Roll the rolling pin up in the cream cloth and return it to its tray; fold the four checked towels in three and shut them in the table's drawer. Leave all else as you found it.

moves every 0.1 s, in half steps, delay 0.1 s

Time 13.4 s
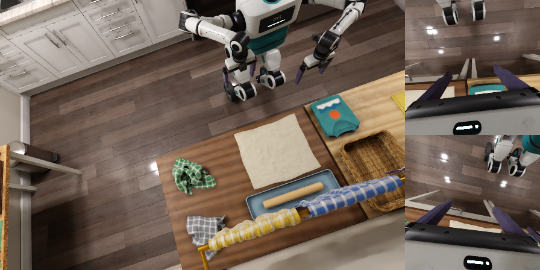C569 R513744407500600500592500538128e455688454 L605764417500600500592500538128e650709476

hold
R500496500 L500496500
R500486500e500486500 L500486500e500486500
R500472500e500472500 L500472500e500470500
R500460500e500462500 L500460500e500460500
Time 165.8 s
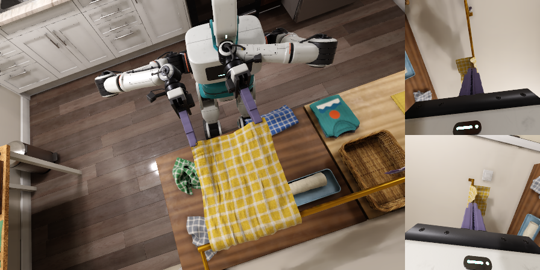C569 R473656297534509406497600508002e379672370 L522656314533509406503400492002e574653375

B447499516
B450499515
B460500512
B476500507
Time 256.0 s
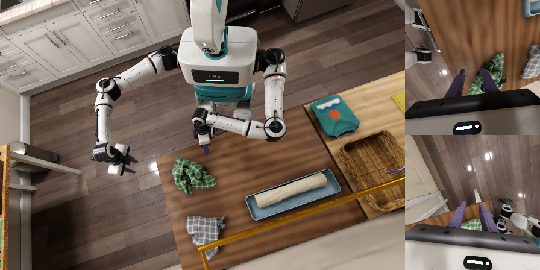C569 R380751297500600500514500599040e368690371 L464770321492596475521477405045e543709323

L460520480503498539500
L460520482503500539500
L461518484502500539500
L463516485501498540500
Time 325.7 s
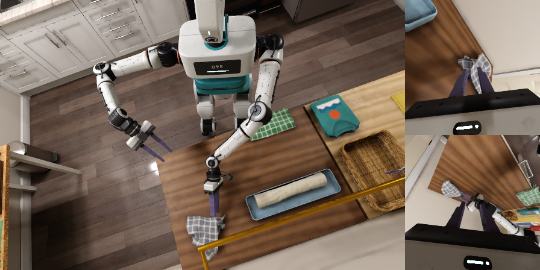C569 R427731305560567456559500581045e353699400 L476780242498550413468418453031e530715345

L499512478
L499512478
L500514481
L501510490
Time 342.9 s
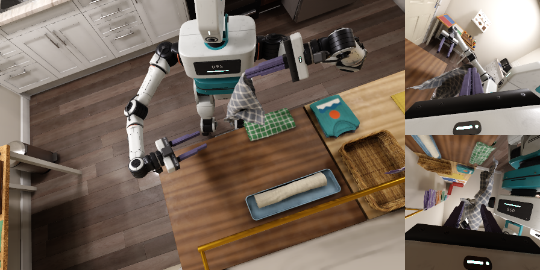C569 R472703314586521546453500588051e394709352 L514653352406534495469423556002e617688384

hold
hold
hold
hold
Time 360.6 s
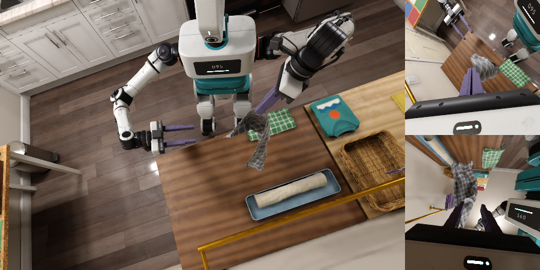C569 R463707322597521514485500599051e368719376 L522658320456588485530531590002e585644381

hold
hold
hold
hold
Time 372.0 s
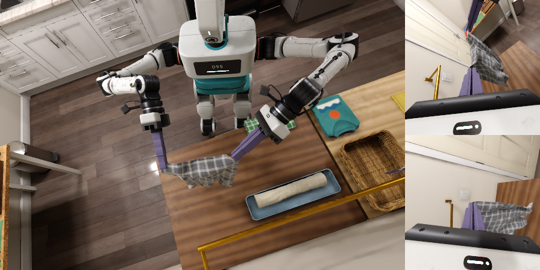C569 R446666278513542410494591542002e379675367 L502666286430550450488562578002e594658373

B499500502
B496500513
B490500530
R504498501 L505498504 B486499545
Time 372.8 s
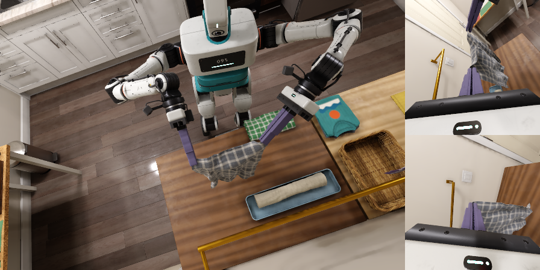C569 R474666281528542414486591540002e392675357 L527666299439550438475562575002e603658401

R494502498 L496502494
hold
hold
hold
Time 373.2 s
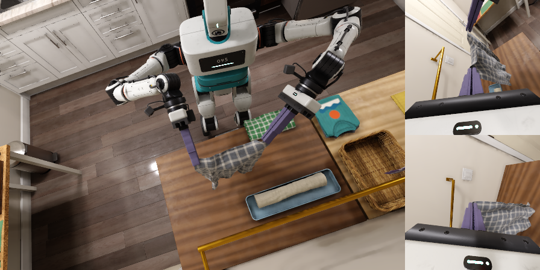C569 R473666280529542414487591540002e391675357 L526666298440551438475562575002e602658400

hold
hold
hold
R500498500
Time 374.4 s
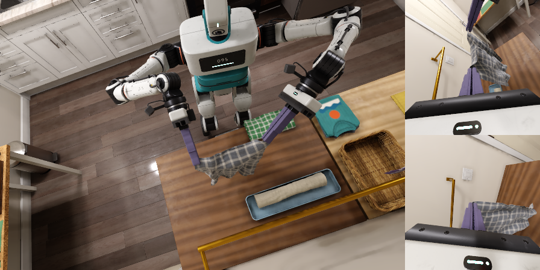C569 R473666280528542414487591540002e391675357 L526666298440550438475562575002e603658400

hold
hold
hold
hold
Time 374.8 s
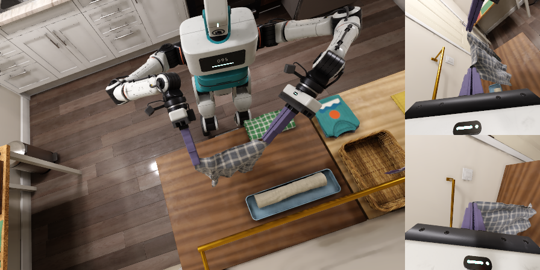C569 R473666280528542414487591540002e391675357 L526666298440550438475562575002e603658400

hold
hold
hold
hold
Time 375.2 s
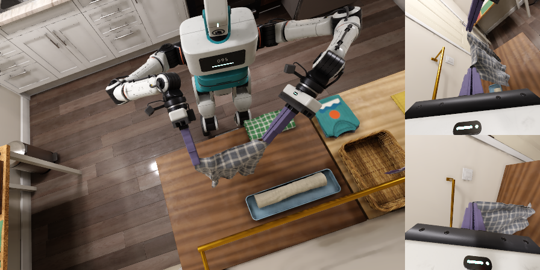C569 R473666280528542414487591540002e391675357 L526666298440550438475562575002e603658400

hold
hold
hold
hold
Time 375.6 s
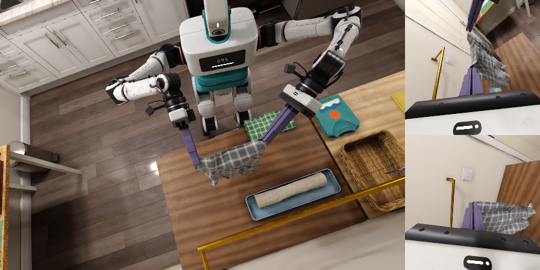C569 R473666280528542414487591540002e391675357 L526666298440550438475562575002e603658400

hold
hold
hold
R506510481498500499500 L508510482
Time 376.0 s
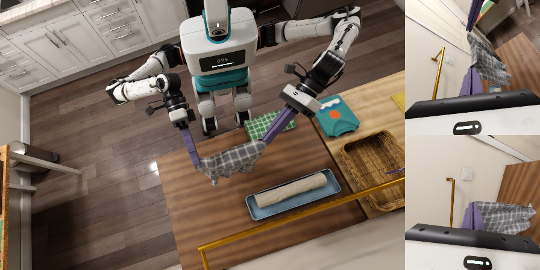C569 R473666280528542414487591540002e391675357 L526666298440550438475562575002e603658400

R513520462496500499500 L517520463498500499500
R516526455496500499500 L519524456
R514520458496500499500 L516520461
R512516466496500499500 L513516468498498499500
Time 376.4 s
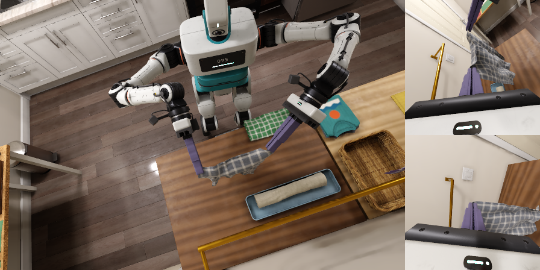C569 R476670272529540413488592538002e394678355 L530670290439550438476562575002e602662395

R508516469494500498500 L512516470
R507518473 L512516472498498499500
R508516477496498499500 L510516476
R506512481496498499500 L508514482498500499500
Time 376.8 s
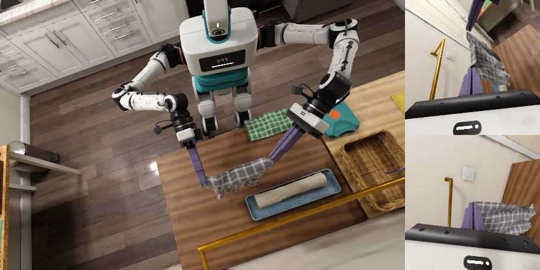C569 R478674266529537412488593535002e396681353 L532674284440550437475563574002e600664392

R505510485494500500500 L507510486496500499500
R503510491 L503510491
R504510495496500499500 L504510495
R501508498 L501508498
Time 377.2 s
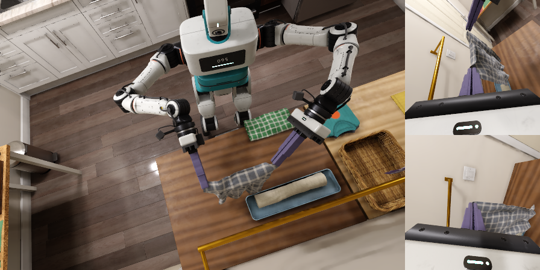C569 R479676263530534411489594532002e396683352 L534676282441549437476564573002e601666391

R501508498 L500508500
R500512500 L500512500e502498505
R499520502 L500520500
R497528501 L499526502
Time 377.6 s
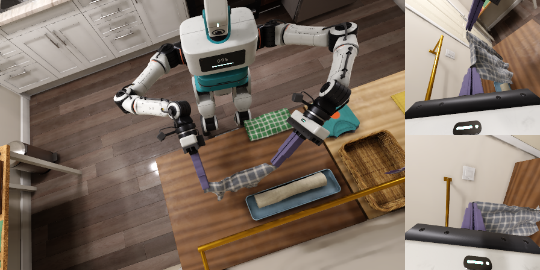C569 R479679263530534411489594532002e395685352 L533679282441549437476564573002e601666391

R498534506 L497534508
R492542525508500503500 L493544525504500501500
R486548546515500505500e474502514 L487550544508500503500
R481540555515500505500e473494518 L483540556508500503500
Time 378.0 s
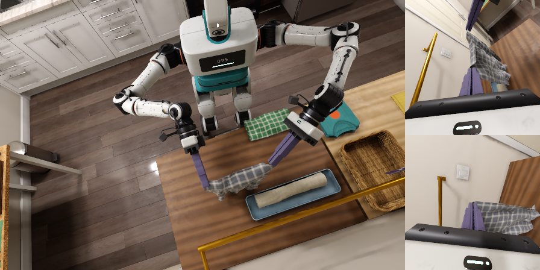C569 R477688268529539413488592537002e391687354 L532688287440550438475562574002e606668395

R481528557515500505500 L480528559509500503500
R481522557515500505500 L481522557509500503500
R482518557513500505500 L481518557509500503500e513490530
R482518557515500505500 L482516557511500504500e511488529
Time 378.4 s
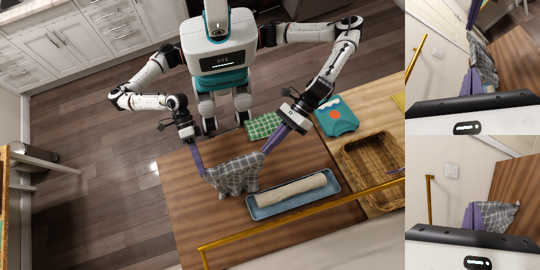C569 R473694281528548417485587546002e386686357 L528694299439553441473557578002e609667402

R480518559519500506500 L482518559513500505500
R480520559519500506500 L480520559513502505500
R480520559519500506500 L480520559513502505500
R482520557521500507500 L481520557514500503500
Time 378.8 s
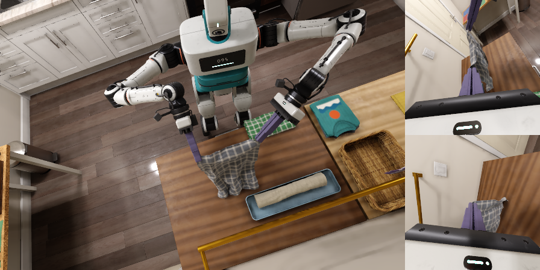C569 R468698294525560424481580557002e383684360 L523698312437556446472548583002e612667407

R483522556523500508500 L483522556516500503500
R482526551523500508500 L484526554515500505500e508498520
R484526545521500507500 L484528547513500505500
R490518528513500505500 L490516528
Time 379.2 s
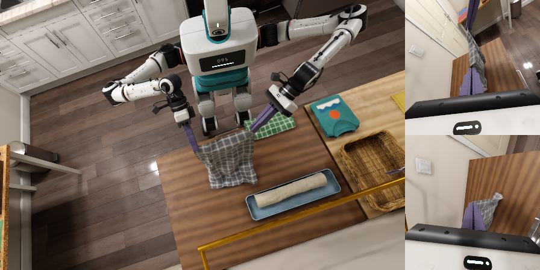C569 R464703305522572435477569569002e381683362 L519703324435559451470539587002e614666411

L497506509504502501500
hold
R502500501502500501500
hold
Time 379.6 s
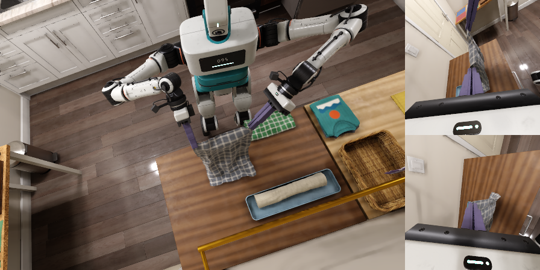C569 R464704306521574436476567570002e382683362 L519704325435559453471537588002e614667412

hold
hold
hold
hold
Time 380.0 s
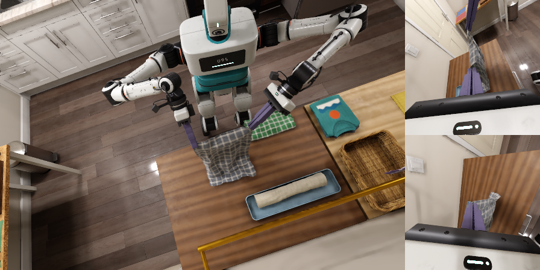C569 R464704306521574437476567570002e382683361 L519704325435559453471537588002e614667412

hold
hold
hold
hold
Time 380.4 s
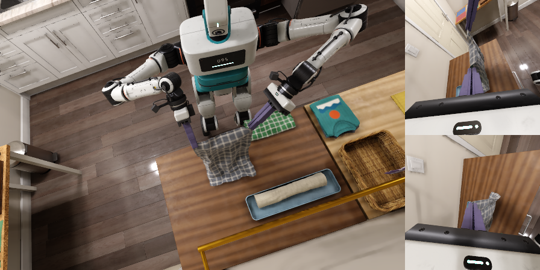C569 R464704306521574436476567570002e382683361 L519704325435559453471537588002e614667411

hold
hold
hold
R497502503504500501500 L492502516504498501500
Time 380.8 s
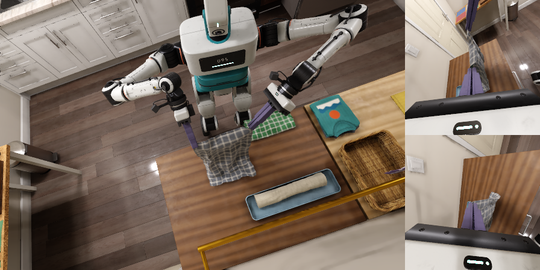C569 R464704306521574436476567570002e382683361 L519704325435559453471537588002e614667411

R494506511508500503500 L485506531508498503500
R491520520511500504500 L486520533509500503500
R488536528515500505500 L488536530513502505500
R487554532517500506500e487508508 L489552526515500505500
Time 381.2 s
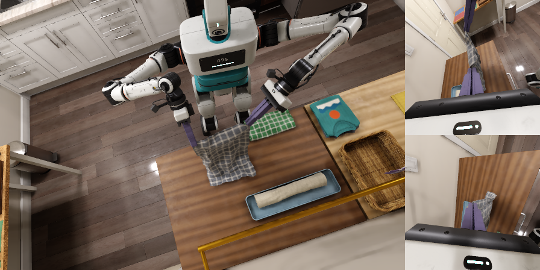C569 R462708310519579442475561575002e381683362 L516708331433561457469530590002e615668413

R485562537517500506500 L489560526513500505500
R484560539515500505500 L488560528513500505500e502510494
R485556537517500506500 L488556528514500503500e502506494
R486554535517500506500 L488556530514500503500e501508492
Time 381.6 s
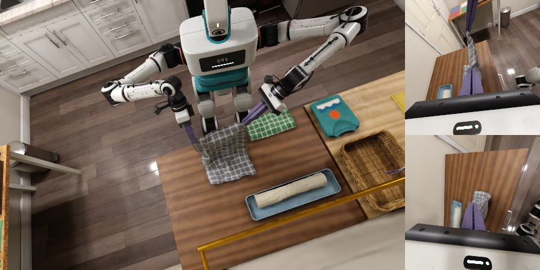C569 R459721318516586452472550582002e378686363 L514721337432563463468520593002e616670412

R486554535518500504500 L489556532513500505500e504512495
R488554536517500506500 L489552532513500505500e503512492
R488552536517500506500 L488550534513502505500e501512492
R488550536517500506500 L488550534513502505500e501512492
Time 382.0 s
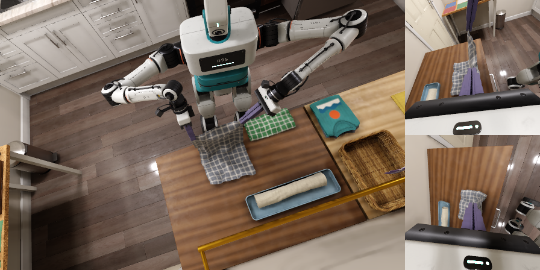C569 R456732326512592463471539587002e377690364 L511732344429564469468510594002e616672410

R487548538519500506500 L488548536513500505500e501512492
R487546538519500506500 L487546538514500503500
R487546538517500506500 L489546538514500503500
R487546538517500506500 L490546537511500504500
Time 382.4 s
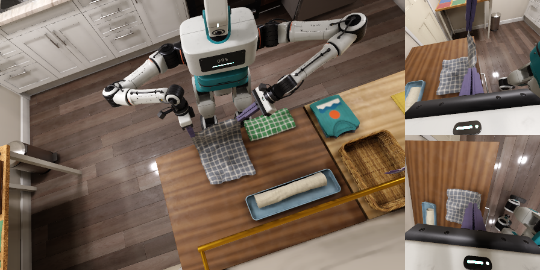C569 R453743334508597475469526592002e376693365 L508743352427564476468500595002e616675408

R488544536519500506500 L488544534511500504500
R491544533520500505500 L489544532513500505500
R490544530520500505500 L490546528514500503500
R491548526515500505500 L492548525512500502500
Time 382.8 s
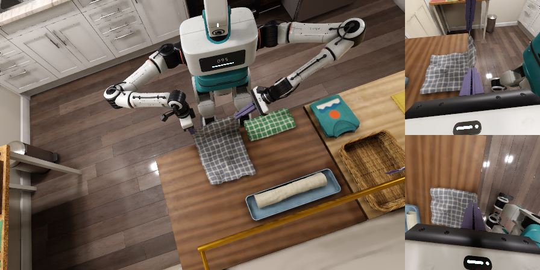C569 R451753342504599489468511594002e375697364 L506753359425564482468490594002e616678405

R492550523513500505500 L494550523511500499500
R494546517513500505500 L496546518509500499500
R496538511513500505500 L497540509510502497500
R501528496513500505500 L502526494509502499500
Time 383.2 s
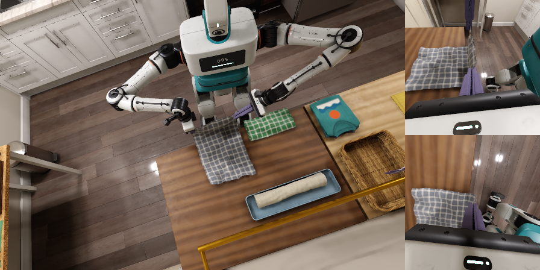C569 R449763345500600499468501595002e376701363 L505763363426566487469483594002e614681399

R507520479513500505500 L507516479508500501500
R514514467513500505500e531500471 L512512464508500501500
R514512458511500504500e536498470 L515512456506500500500
R512516458509500503500 L515514456504500499500
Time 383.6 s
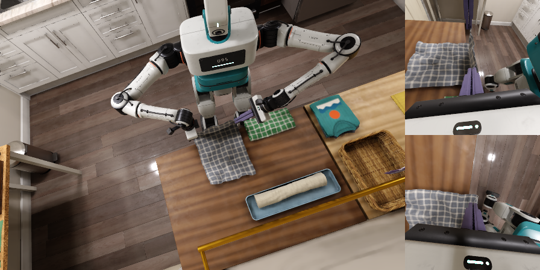C569 R452766339497600509468490594002e383701358 L507766356426566491469478593002e615688397

R511520462509500503500 L514518460504500499500
R512524464509500503500 L511522462
R512528464509500503500 L513526462503500499500
R512530464509500503500 L513530462504500499500
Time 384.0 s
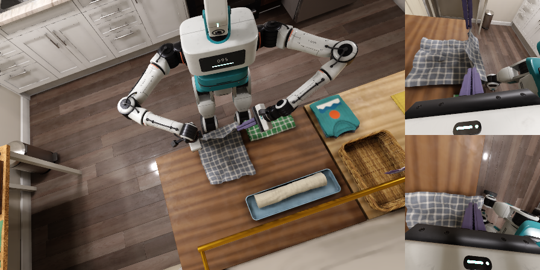C569 R454772331494598517469482593002e391704352 L510771347426567493469476592002e614694394

R512530466509500503500 L510532463
R510534470509500503500 L512534466502498501500
R510536472509500503500 L510534470503500499500
R508538471508500503500 L510538472503500499500
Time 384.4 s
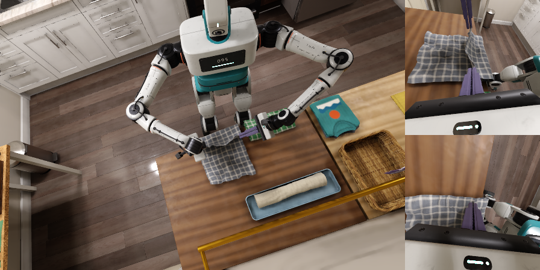C569 R457779324492596525469473591002e400708348 L512778340426567495469473591002e611700390

R507542473507500504500 L510542472504500499500
R508544475509500505500 L509544474
R510542478509500503500 L508542477503500499500e483520482
R505526487 L505526487
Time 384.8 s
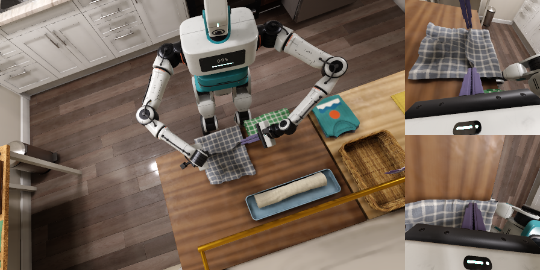C569 R459788318489594532470466589002e410713345 L514787334426567497470471591002e608707386

hold
R500500500
L500500500
hold
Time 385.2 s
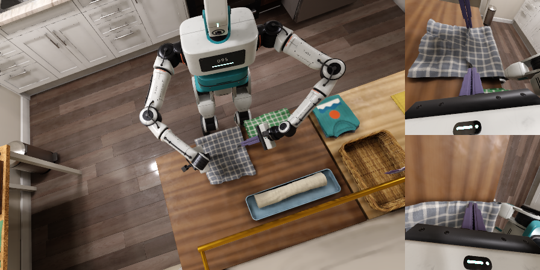C569 R459789318489594532470466589002e410713345 L514788334427568497469471591002e607707386

L500500500502500501500
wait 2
R500500500500500500510 L500500500500500500510
R500500500500500500509 L500500500500500500509
hold
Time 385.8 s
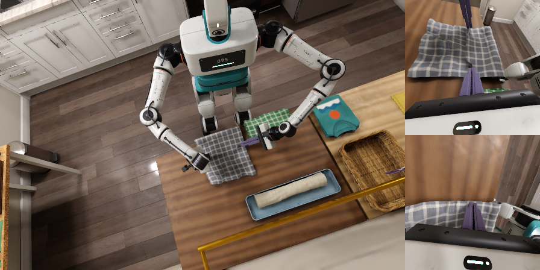C569 R459789318489594532470466589002e410713345 L514788334426568497469471591002e607707386

hold
hold
hold
hold
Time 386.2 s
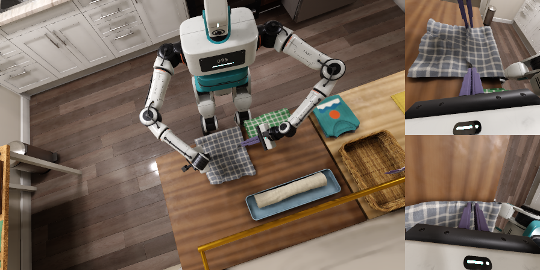C569 R459789318489594532470466589011e410713345 L514788334426568497469471591008e607707386

hold
R500500500500500500511 L500500500500500500511
hold
hold
hold
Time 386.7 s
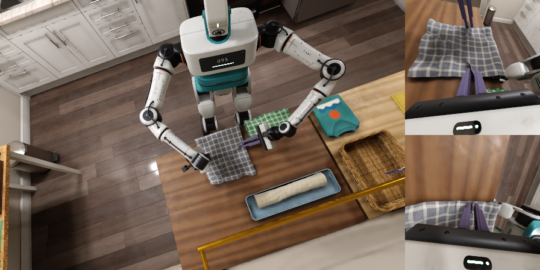C569 R459789318489594532470466589015e410713345 L514788334426568497469471591022e607707386

hold
R503492491498500499500 L508492496499502496500
R507486479496500499504e507486498 L515482493497502490504
R510480472494500498500e510482497 L519474488496502486500
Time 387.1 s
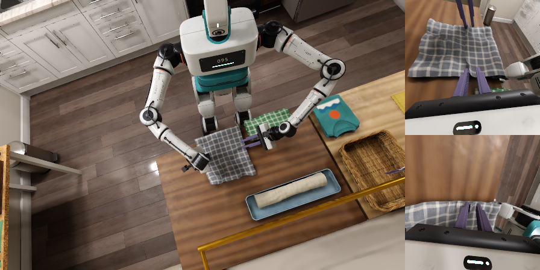C569 R459788316490594531470467590026e411712345 L516787333428569497469472591026e607704386

R510478472492500497500e510486495 L520472486496504486500
R508482475494500498500e510486495 L515478486491514489500
R505486480496500499500e510490495 L510484489483524488500
R505490485496500499500 L506488489479530487500
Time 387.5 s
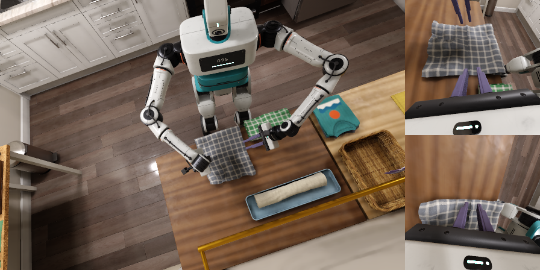C569 R461784311491596527470471591026e413709344 L519782331435576498474480594026e606698384

R505488485494500498503 L504488489479530487503
R505490487 L503490491481530487500
R504492489496500499500 L503490491481530487504
R503492491496500499500 L501492490479530487500
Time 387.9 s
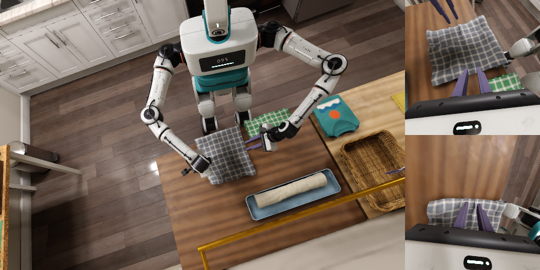C569 R462782308492597524469474592026e414708344 L520779328442582500495497600026e603695381

R501492490496500499500 L501492490479530487505
R503492491496500499500 L501492492481530487500
R503494491496500499500 L501492490480530489500
R503494491496500499500 L501494490479530488500
